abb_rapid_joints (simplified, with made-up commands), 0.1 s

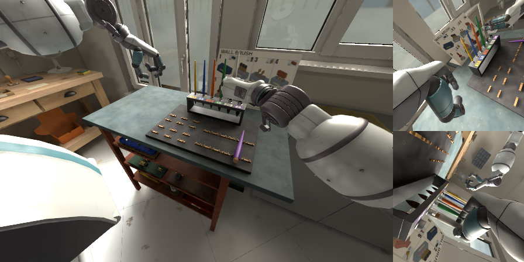R joints 107 14 -71 107 31 -22 -45, 724 343 204, 82 57 -1, -57 82 7, 1, tips 21 43 153, 24 75 155, 9 56 79. L joints 97 112 -49 108 111 -62 -10, 522 652 188, -1 -1 -100, -98 17 1, 9, tips 24 -37 133, 27 -78 135, 9 -54 93. Torso joints 270. Camera 240 61 388, 53 55 -64, 72 -69 0
T_ROB_R: MoveAbsJ [106.8,14.4,-70.7,106.8,30.9,-22.2,-45.4], v10, fine, tool0;
T_ROB_R: g_MoveTo 1.5;
T_ROB_R: Set_thumb [21.0,43.4,153.2];
T_ROB_R: Set_index [23.8,74.6,154.5];
T_ROB_R: Set_middle [8.5,56.0,79.1];
T_ROB_L: MoveAbsJ [96.5,112.3,-49.1,107.9,111.2,-62.4,-10.4], v10, fine, tool0;
T_ROB_L: g_MoveTo 8.5;
T_ROB_L: Set_thumb [24.1,-37.3,133.4];
T_ROB_L: Set_index [26.6,-78.4,135.5];
T_ROB_L: Set_middle [8.7,-54.1,92.8];
Set_torso [270.3];

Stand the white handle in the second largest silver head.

T_ROB_R: MoveAbsJ [106.5,14.4,-70.7,106.7,30.8,-22.0,-45.4], v20, fine, tool0;
T_ROB_R: g_MoveTo 0.2;
T_ROB_R: Set_thumb [22.2,52.9,150.4];
T_ROB_R: Set_index [24.6,66.2,152.4];
T_ROB_R: Set_middle [8.5,55.2,79.6];
T_ROB_L: g_MoveTo 8.7;
T_ROB_L: Set_thumb [24.1,-36.9,133.3];
T_ROB_L: Set_index [26.7,-78.2,135.3];
T_ROB_L: Set_middle [8.7,-54.1,92.9];
